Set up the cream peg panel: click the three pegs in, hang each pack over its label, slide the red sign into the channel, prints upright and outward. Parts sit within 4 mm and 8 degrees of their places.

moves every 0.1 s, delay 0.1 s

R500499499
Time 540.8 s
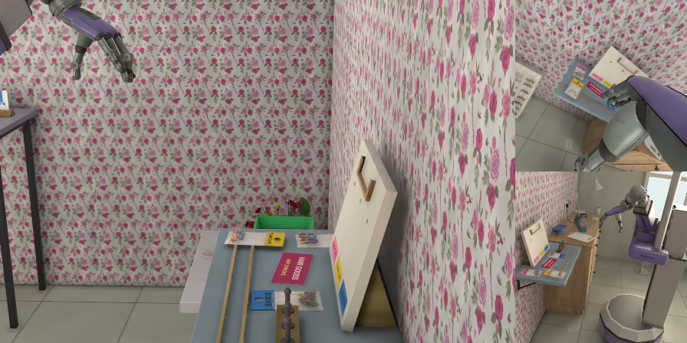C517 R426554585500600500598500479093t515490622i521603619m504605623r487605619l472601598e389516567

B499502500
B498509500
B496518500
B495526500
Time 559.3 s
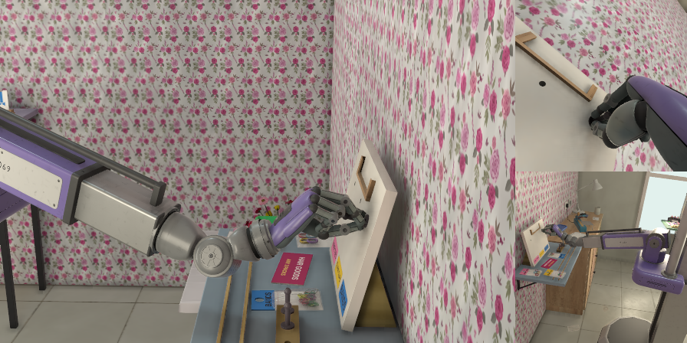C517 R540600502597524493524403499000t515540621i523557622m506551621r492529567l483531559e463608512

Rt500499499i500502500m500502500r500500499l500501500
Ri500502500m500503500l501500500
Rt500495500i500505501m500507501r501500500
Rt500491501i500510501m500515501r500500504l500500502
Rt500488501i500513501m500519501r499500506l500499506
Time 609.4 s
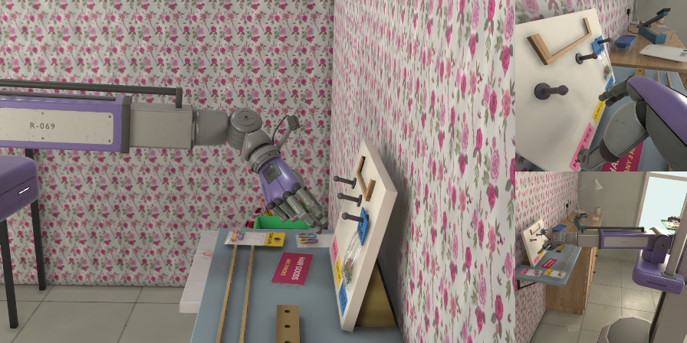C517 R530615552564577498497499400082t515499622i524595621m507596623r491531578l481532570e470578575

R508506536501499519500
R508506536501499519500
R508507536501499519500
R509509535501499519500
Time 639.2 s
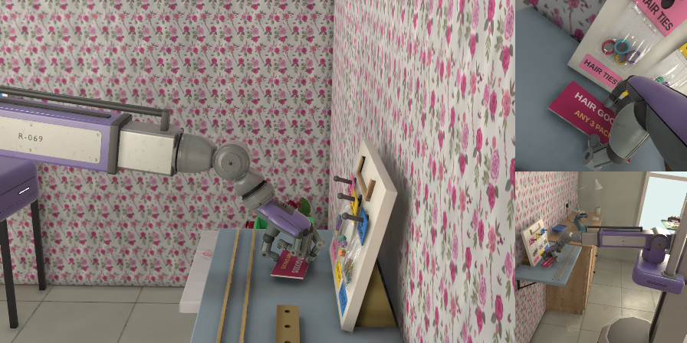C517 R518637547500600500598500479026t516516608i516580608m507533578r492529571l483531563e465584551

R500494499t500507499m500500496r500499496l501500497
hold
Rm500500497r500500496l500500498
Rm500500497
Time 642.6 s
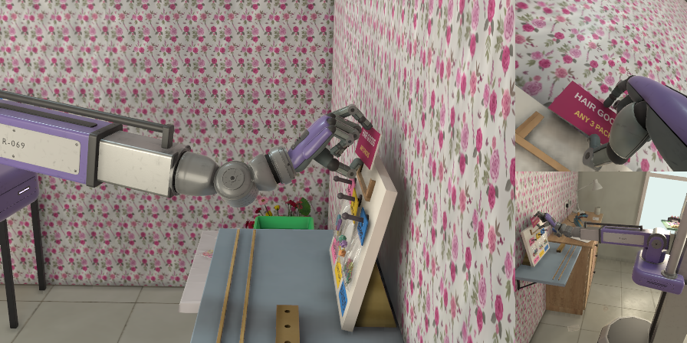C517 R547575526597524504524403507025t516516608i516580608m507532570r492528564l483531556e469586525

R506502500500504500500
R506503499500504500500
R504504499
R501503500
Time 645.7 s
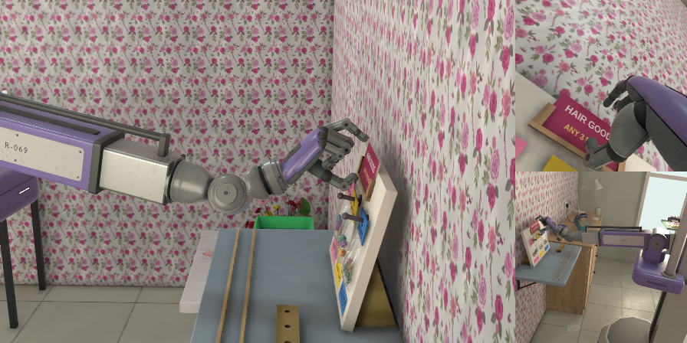C517 R544581527597524499524403500031t516512613i515583612m507532570r492528565l483531556e466591530

R458502502t500500499m500502511l499501510
R456508502t499499499m500502510r499502509l500501507
R463509501m499502507r500502506
R473508501m499502505r500502505l500501502
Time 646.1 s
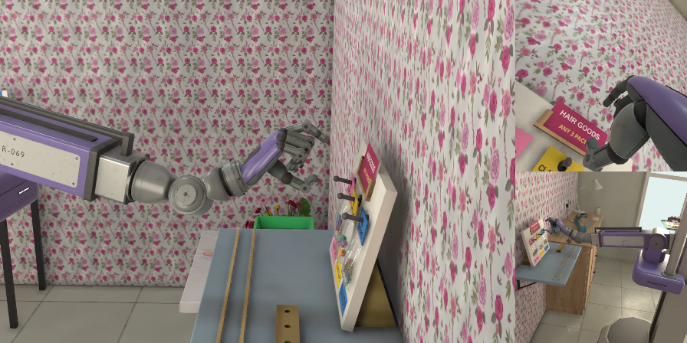C517 R526582528597523498523403500032t515512612i515584613m507534582r491530574l482531565e450592531

R486504501l500501506
hold
Rr500500501
hold
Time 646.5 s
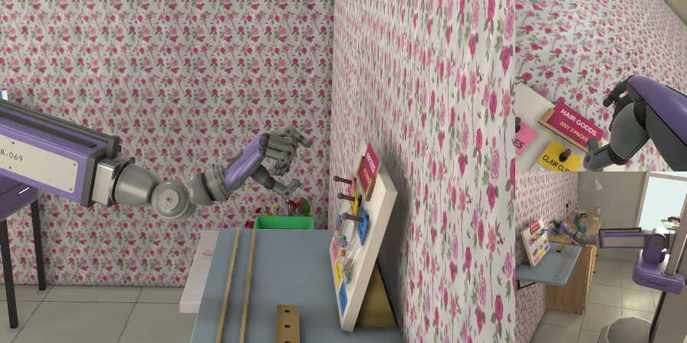C517 R521584528597523499523403500033t515511612i515584613m506536586r491531578l482532570e443593532

hold
hold
hold
hold
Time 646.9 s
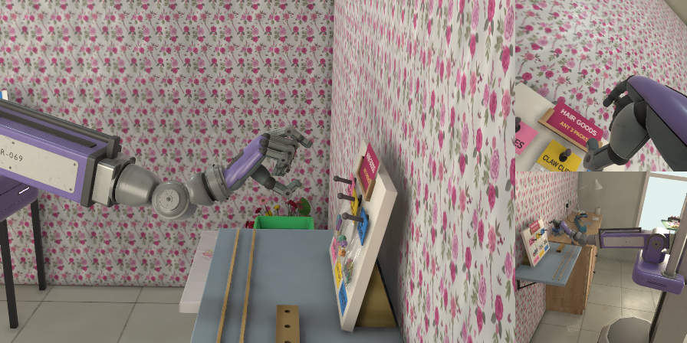C517 R521584528597523499523403500034t515511612i515584613m506536586r491531579l482532570e443593532

hold
hold
hold
hold
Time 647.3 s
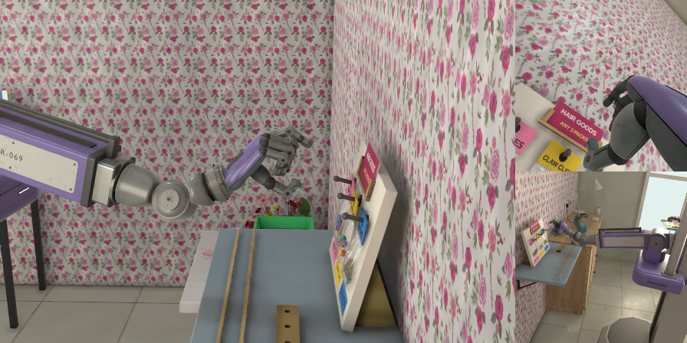C517 R521584528597523499523403500034t515511612i515584613m506536586r491531579l482532570e443593532

done
